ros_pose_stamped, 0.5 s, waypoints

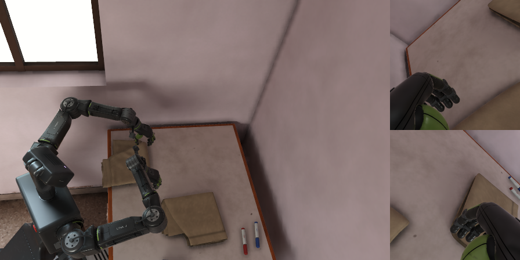R 465 -43 148, -17 7 -98, 90 -39 -18, 45, tips 15 17 124, 21 77 125, 4 77 125, -13 78 122, -27 79 109. L 552 165 175, -13 5 -99, -90 42 14, 45, tips 15 -17 124, 21 -76 125, 4 -77 126, -12 -78 122, -28 -80 109. Base. Camera -2 -800 1673, 44 47 -77, 82 -56 13
right_pose: {position: {x: 0.4652, y: -0.0427, z: 0.1477}, orientation: {x: -0.832, y: -0.548, z: 0.051, w: 0.076}}
right_gripper: {position: 0.0447}
right_thumb: {thumb_x: 0.0150, thumb_y: 0.0169, thumb_z: 0.1244}
right_index: {index_x: 0.0211, index_y: 0.0768, index_z: 0.1253}
right_middle: {middle_x: 0.0042, middle_y: 0.0766, middle_z: 0.1252}
right_ring: {ring_x: -0.0126, ring_y: 0.0775, ring_z: 0.1216}
right_little: {little_x: -0.0275, little_y: 0.0789, little_z: 0.1089}
left_pose: {position: {x: 0.5524, y: 0.1649, z: 0.1752}, orientation: {x: 0.537, y: -0.841, z: -0.058, w: 0.041}}
left_gripper: {position: 0.0448}
left_thumb: {thumb_x: 0.0151, thumb_y: -0.0170, thumb_z: 0.1241}
left_index: {index_x: 0.0207, index_y: -0.0765, index_z: 0.1252}
left_middle: {middle_x: 0.0040, middle_y: -0.0771, middle_z: 0.1255}
left_ring: {ring_x: -0.0123, ring_y: -0.0779, ring_z: 0.1219}
left_little: {little_x: -0.0276, little_y: -0.0800, little_z: 0.1093}
base: {forward: 0.0000, left: 0.0000, turn_left: 0.000}

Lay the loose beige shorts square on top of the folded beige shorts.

right_pose: {position: {x: 0.5273, y: 0.0616, z: 0.0781}, orientation: {x: -0.813, y: -0.561, z: 0.155, w: 0.030}}
right_gripper: {position: 0.0450}
right_thumb: {thumb_x: 0.0152, thumb_y: 0.0167, thumb_z: 0.1244}
right_ring: {ring_x: -0.0126, ring_y: 0.0770, ring_z: 0.1216}
right_little: {little_x: -0.0274, little_y: 0.0791, little_z: 0.1089}
left_pose: {position: {x: 0.5996, y: 0.2459, z: 0.0816}, orientation: {x: 0.554, y: -0.812, z: 0.026, w: 0.180}}
left_gripper: {position: 0.0451}
left_thumb: {thumb_x: 0.0152, thumb_y: -0.0167, thumb_z: 0.1242}
left_index: {index_x: 0.0207, index_y: -0.0767, index_z: 0.1256}
left_middle: {middle_x: 0.0040, middle_y: -0.0773, middle_z: 0.1248}
left_ring: {ring_x: -0.0124, ring_y: -0.0777, ring_z: 0.1219}
left_little: {little_x: -0.0275, little_y: -0.0799, little_z: 0.1093}
